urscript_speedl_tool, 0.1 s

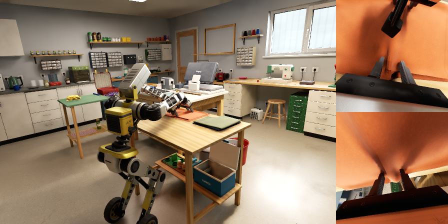R 195 530 1873, 44 82 36, -64 0 77, 42. L 42 529 1748, 42 84 34, 63 0 -78, 42. Base. Camera 549, -1 27 96, 100 5 0

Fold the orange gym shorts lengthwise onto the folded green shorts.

speedl(in_tool([-0.007, 0.000, -0.006, 0.00, 0.00, 0.00]), a=5) # right
rq_move(159) # right
speedl(in_tool([-0.007, -0.001, 0.005, -0.04, 0.00, -0.03]), a=5) # left
rq_move(160) # left
set_base([0.000, 0.000, 0.00])
